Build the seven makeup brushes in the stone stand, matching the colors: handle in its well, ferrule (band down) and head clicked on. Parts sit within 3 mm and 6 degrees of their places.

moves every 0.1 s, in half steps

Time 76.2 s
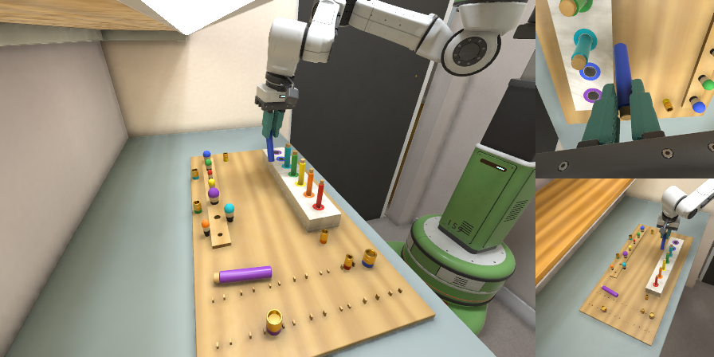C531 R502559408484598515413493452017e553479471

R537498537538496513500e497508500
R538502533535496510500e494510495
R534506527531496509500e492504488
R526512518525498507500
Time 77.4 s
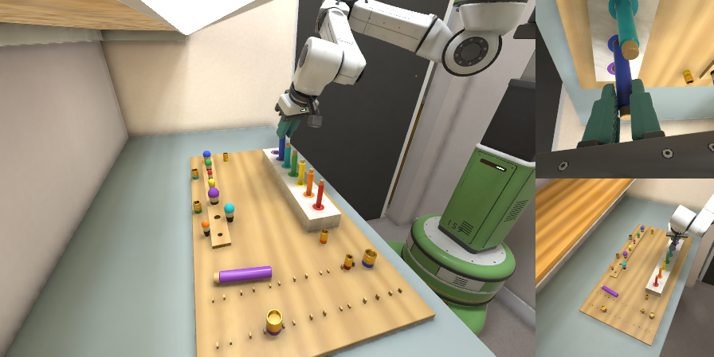C531 R511562416474587542415500447017e551481468

R500510500
R500514500
R502516501
R500522500
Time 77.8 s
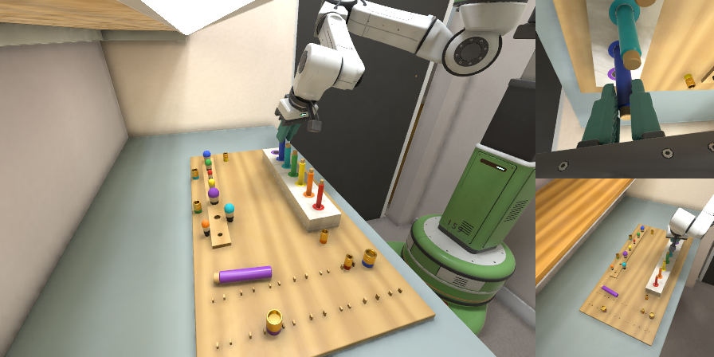C531 R511565416474587542415500447017e550483468

R500528500
R500528500
R500522500
R500512500
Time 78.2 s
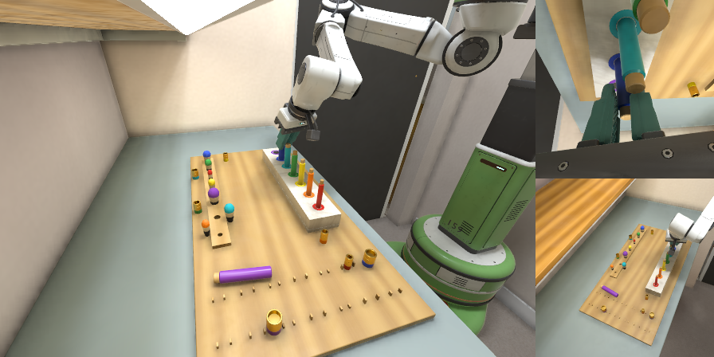C531 R511570416474587542415500447017e549487468

hold
hold
R500500500500500500510
Re501492498
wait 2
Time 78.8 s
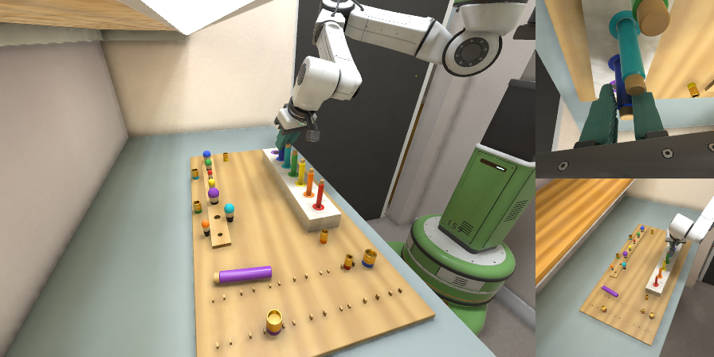C531 R511570416474587542415500448025e549486467

hold
hold
hold
hold
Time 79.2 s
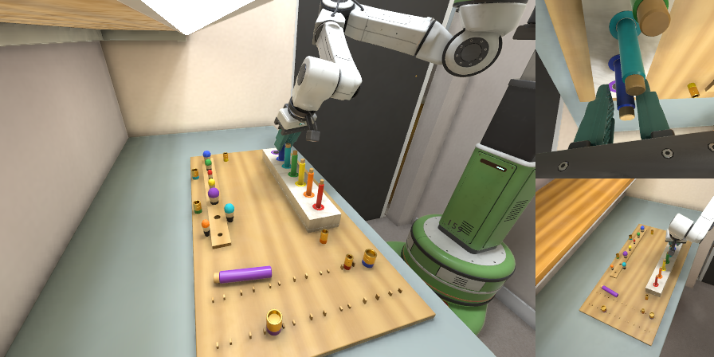C531 R511570416474587542415500447027e549486467

hold
hold
hold
R506474489
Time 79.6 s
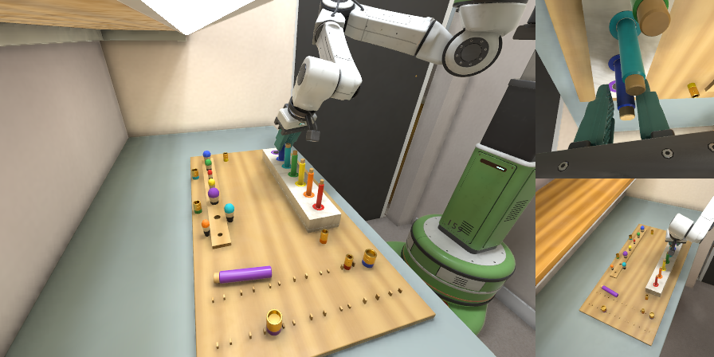C531 R511570416474587542415500448027e549486467

R510448477500496500500
R507432452498490496500
R499432430497484490503e492462458
R489446407497478488500e482474439
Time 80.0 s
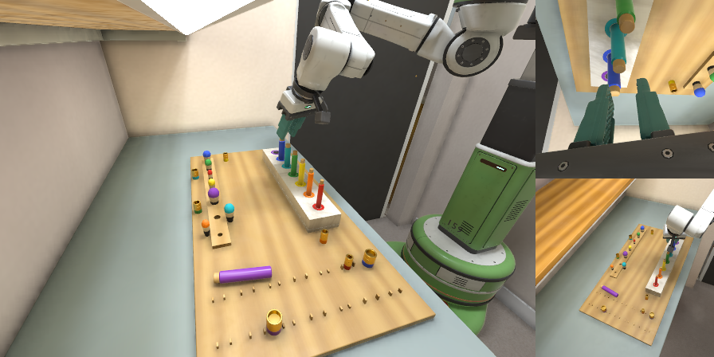C531 R512556404474588539420503440027e549480463

R481466395497472485500e474496430
R475488390495468483500e470516425
R470504389494466485500e472526426
R468514390493464487500e474530423
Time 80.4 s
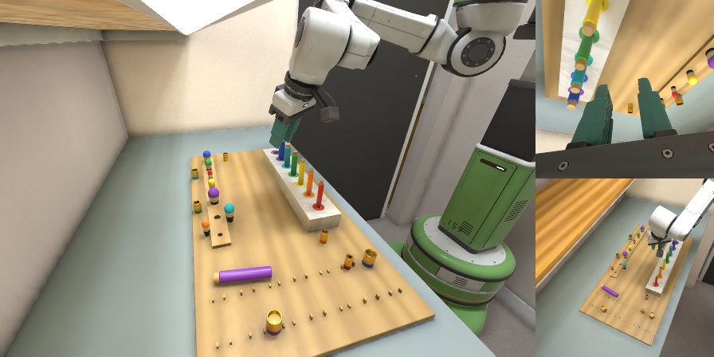C531 R507555381477593530437509423030e543481447

R466522391493464487500e477534423
R467528394493464489500e480542423
R465534396493464489500e484546421
R466538399493464489500e490544420
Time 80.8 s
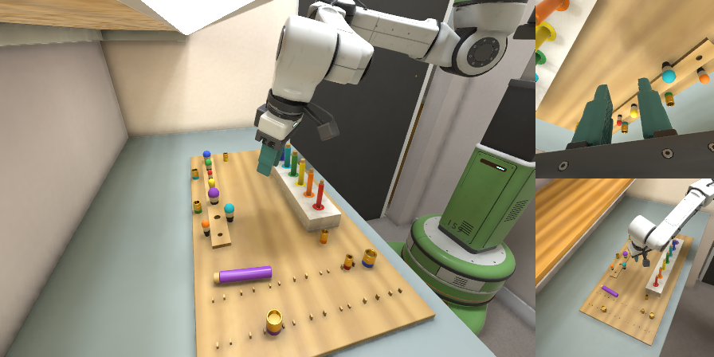C531 R500561359479596520460510409030e539490430

R464540397492464491500e495544422
R464544400492464494500e499546418
R463546402492464494500
R463548402491462495500
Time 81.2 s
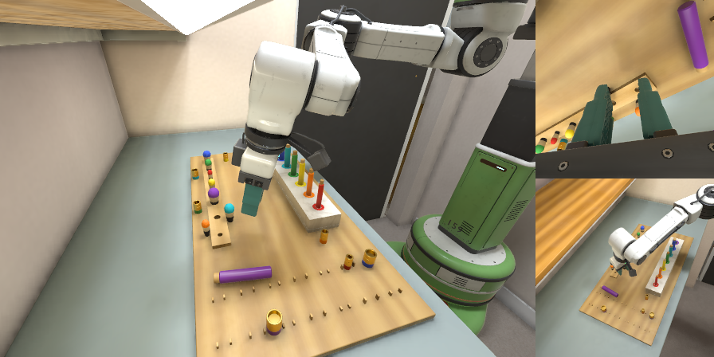C531 R493569340481598511482507402030e539499412

R465550403491464495500
R466548411491466498500
R470542422493470499500
R475534442494476501500
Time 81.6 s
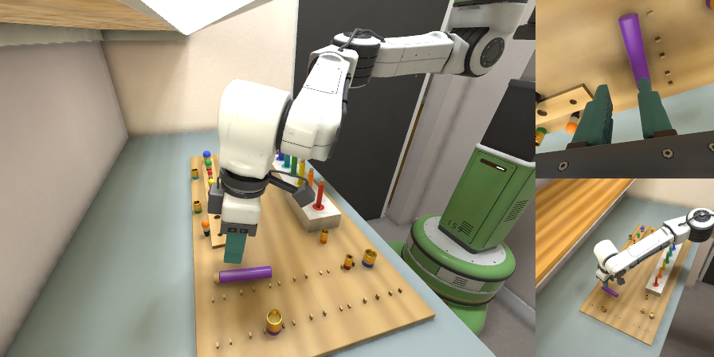C531 R486580319483599500509502400030e544510392

R483528461496484502500
R489516481497492500500
hold
R498500499
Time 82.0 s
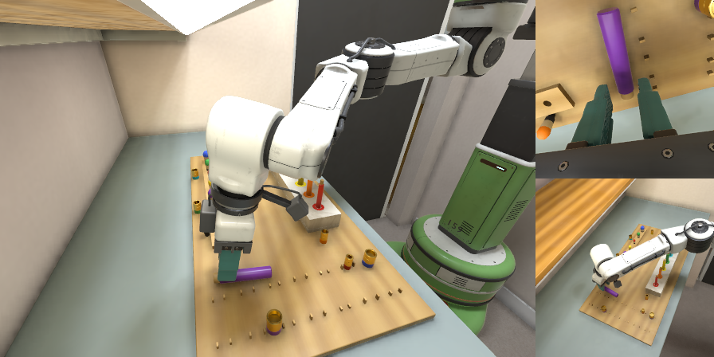C531 R484583316484599498515500401030e549514383

hold
hold
R502520501
R503538502e503514500
R502536501
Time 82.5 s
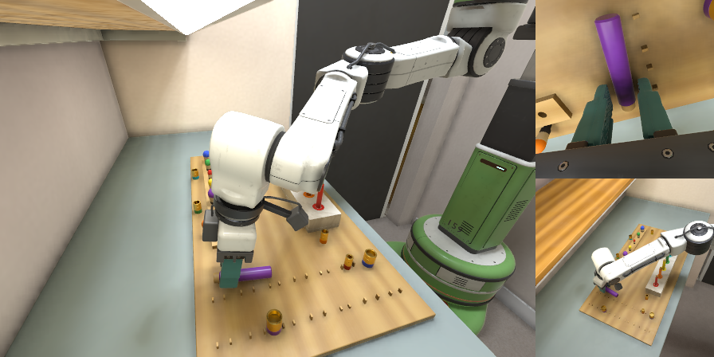C531 R485588316483599498515500401030e549516383

R500516500
hold
hold
hold
R500500500500500500470
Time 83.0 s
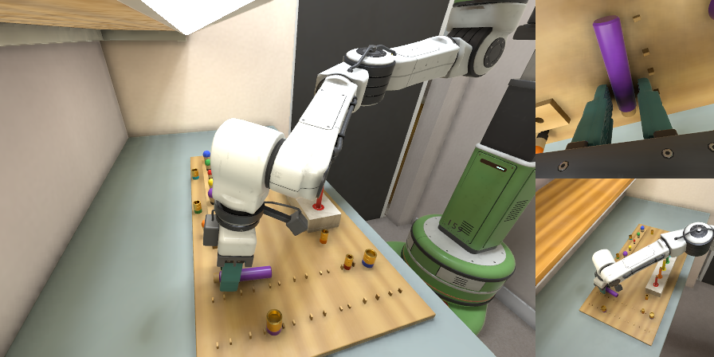C531 R485589316483599498515500401030e549517382

hold
hold
hold
hold
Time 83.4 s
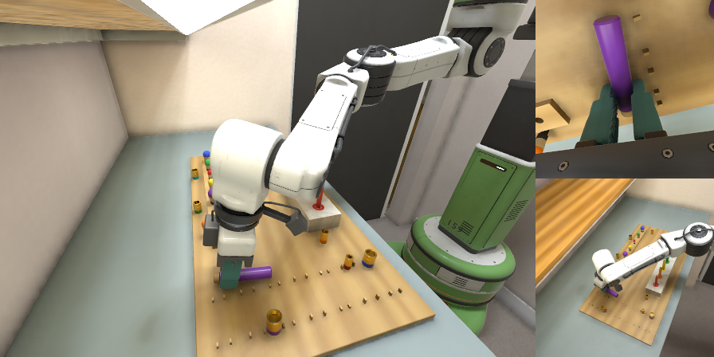C531 R484590316483599498515500401019e549517382

hold
hold
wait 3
R504486514500492500500
R509474527500482500500
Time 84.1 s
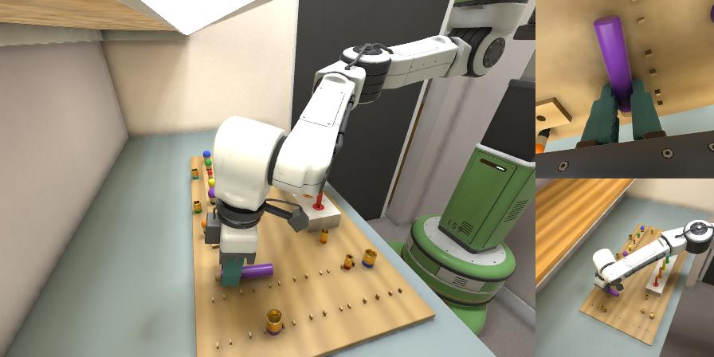C531 R485588317483599497518500402018e548517384

R513472548501472498500
R518478558502466497500
R519482566502464497500
R519486566501464496500e478478592
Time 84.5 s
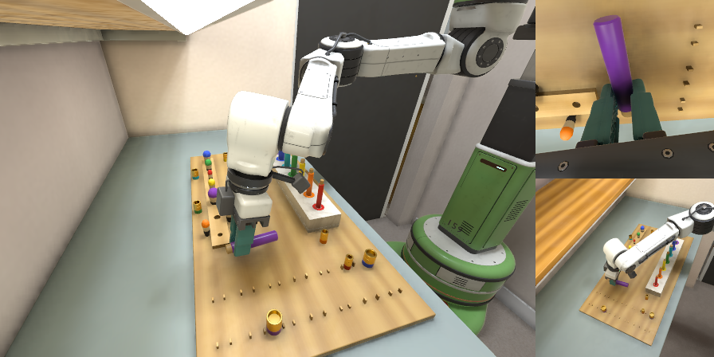C531 R489584329485599494542501409018e540512404

R520490567501462496500
R520492567501462498500
R517494565501464498500
R516496564500464497500
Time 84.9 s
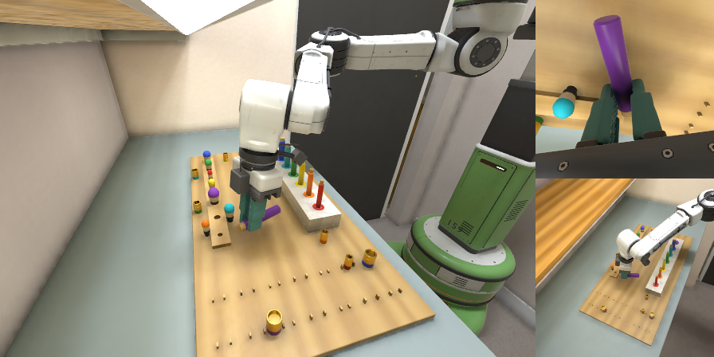C531 R492582342488599492562501422018e537509422

R515496565500464497500e498488573
R513498567500464497500
R512500566500462500500
R510500564500462500500
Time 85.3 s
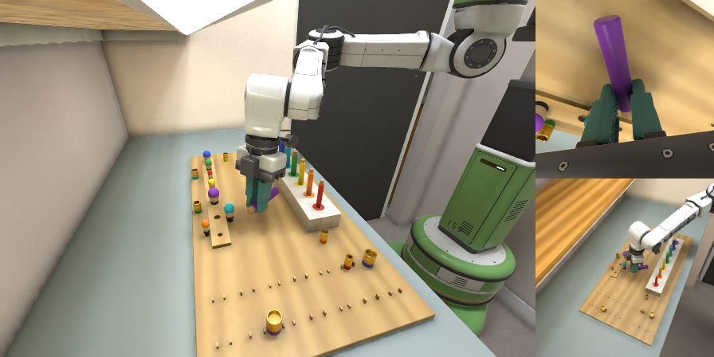C531 R495582357492599488583500444018e538508438

R507502565498464499500
R506504563498464499500e511498557
R504506562497464500500e512494556
R504508562499464502500
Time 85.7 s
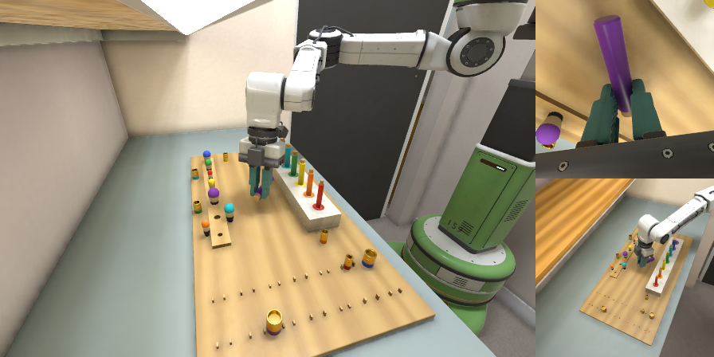C531 R496583371496599485595500468018e540507451

R502512558499466502500
R503510551497470500500
R503512538498478499500
R503512525500484500500
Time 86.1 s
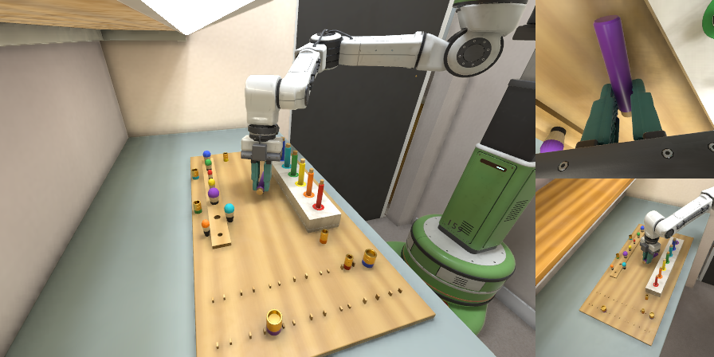C531 R497586380499599483599499487018e543509460

R501508511
hold
hold
R500506500500498500500
R499514502
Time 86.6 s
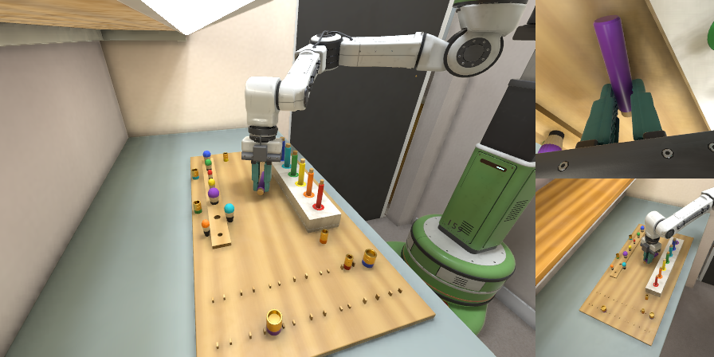C531 R496587381499599484599500490018e544510461

R499516502
R500512500499502502510
hold
R502502501500500500500
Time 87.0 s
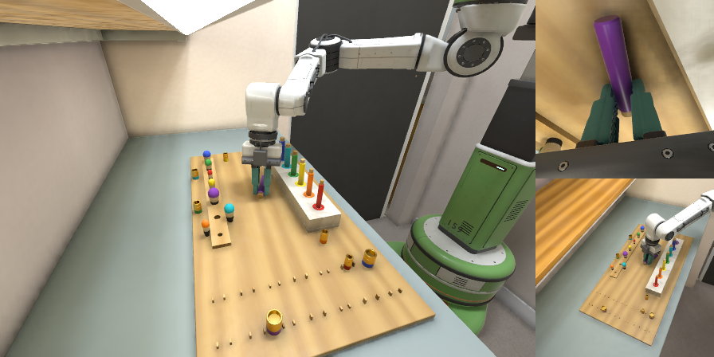C531 R496590381498599483599500490018e544512461

hold
hold
R500498500
hold
hold
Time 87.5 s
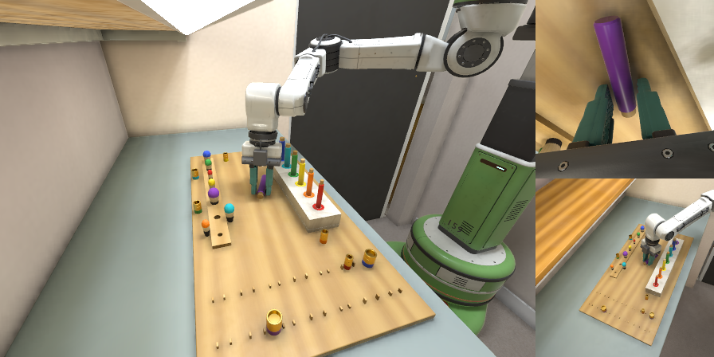C531 R496590381498599483600500490028e544512461

hold
R502490501508500499500
R502480504520500498500
R501478506531500496500
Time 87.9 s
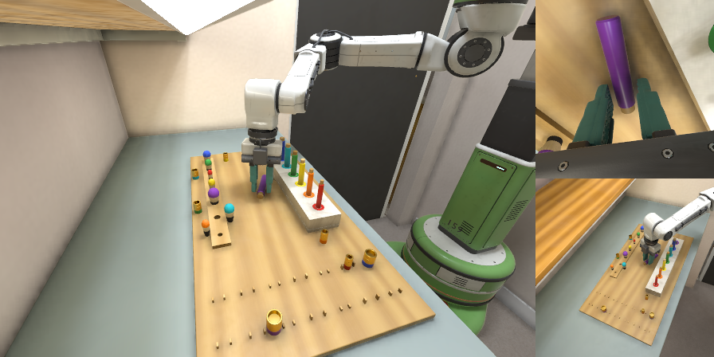C531 R497588382499599490600500490028e543509458

R499482507537500496506e480456433
R501484508539500496500
R501484508541500497500
R501486508539500496500
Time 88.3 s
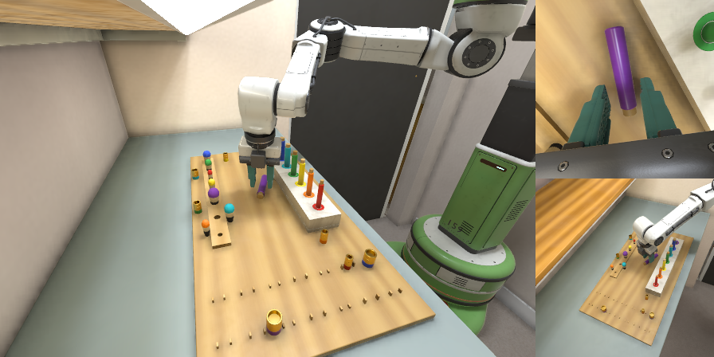C531 R497584384502598521600500490034e539502444

R501486508538500497500
R503488510537500496500
R502490507532500498500
R501494506525500497500
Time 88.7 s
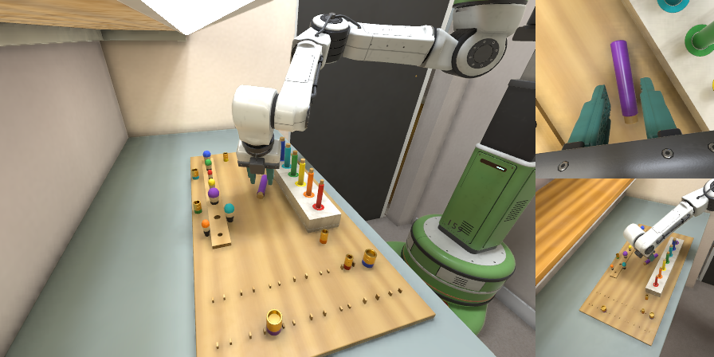C531 R497582385504590544599500490034e538501430

R500498503518500499500
R500500503511500499500
hold
R502500501500500500500
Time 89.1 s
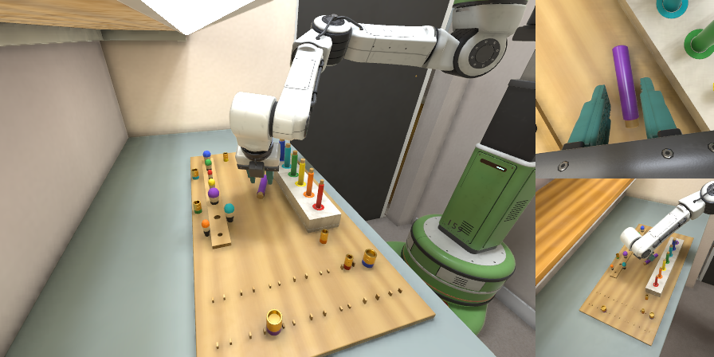C531 R497582386505586550599500490034e537502425

Re500492497
hold
hold
R500520497
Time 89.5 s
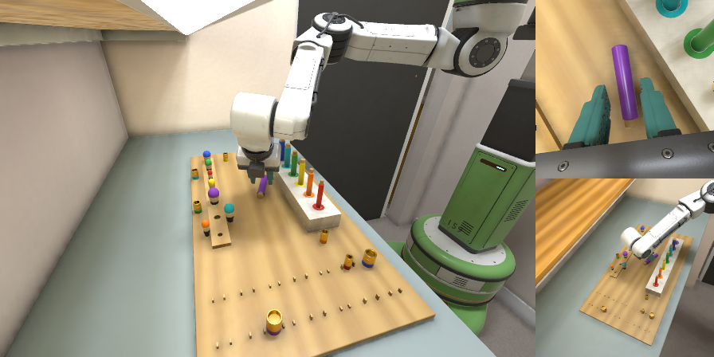C531 R497582386505587550599500490034e537501424

R500538497
R500536497
R500518500
R500506500
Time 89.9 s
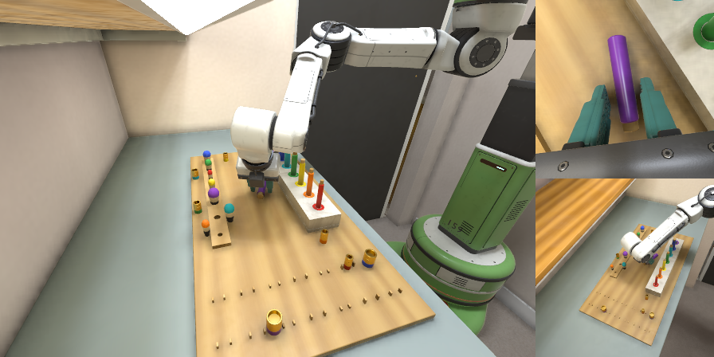C531 R497588385505587550599500490034e537505423

hold
hold
R503500500500500500466
hold
R500498500
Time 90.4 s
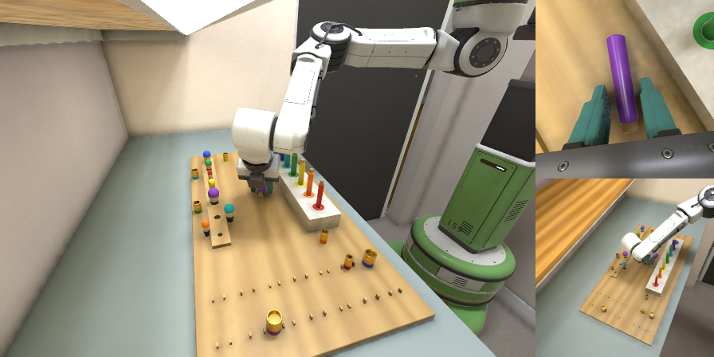C531 R497589385505587550599500490034e537506423

hold
hold
hold
hold
hold
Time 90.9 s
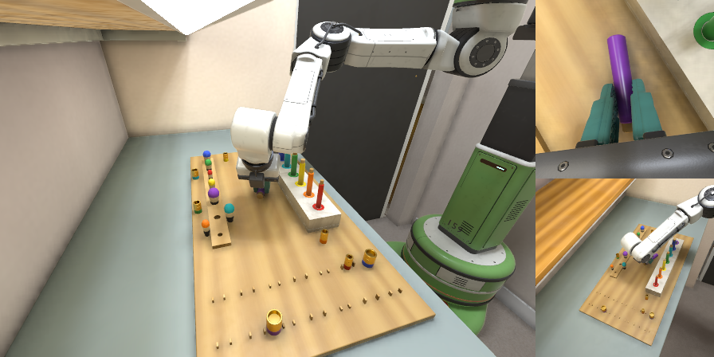C531 R497588385505587550599500490018e537506423

R501482508490502503500
R498464519481502505500
R495454532469502506500
R496454537464502507500e516458612
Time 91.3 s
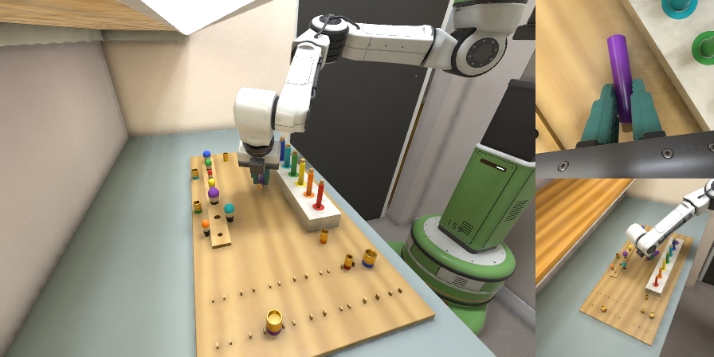C531 R496583389503592538599502489018e538500435

R494454543461502507500e525458617
R494458543461502507500e533470616
R494462543461502507500e540488616
R495462545461502507500
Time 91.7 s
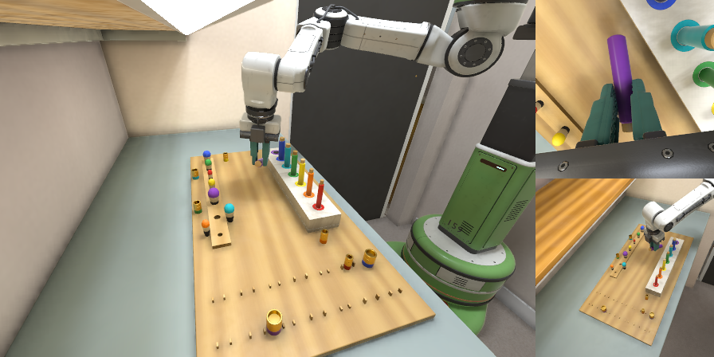C531 R495574398498599511599504487018e544494460

R496464543461502507500
R499470543461504507500
R502474542461504507500
R505476542461502507500
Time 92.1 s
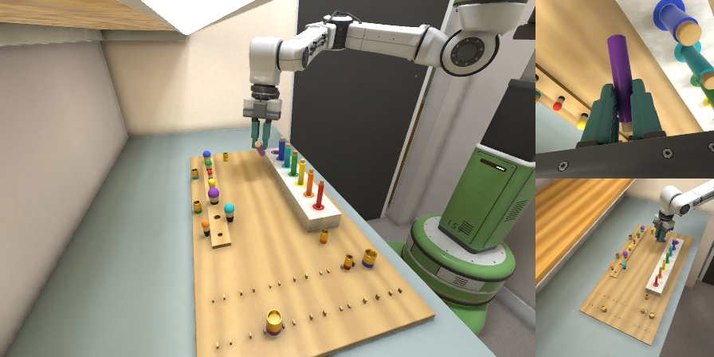C531 R494568406493599486598505483018e555497481

R509480540461502507500e563532578
R511484537461502507500
R514486537461502504500
R520490536461502504500
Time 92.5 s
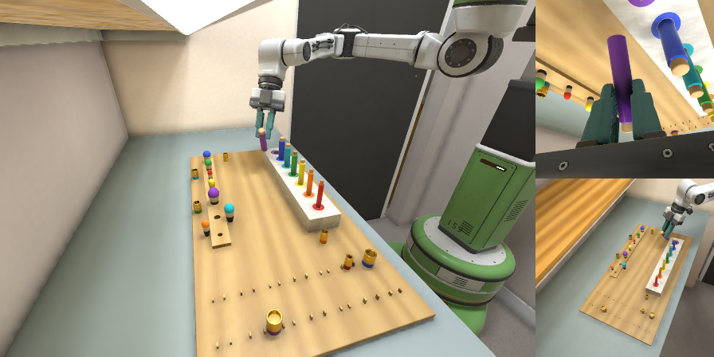C531 R497563415487589456598505480018e569506497

R523496536459502506500
R527498534461500507500
R525500533462500506500e575574534
R526502531461502504500e571574523
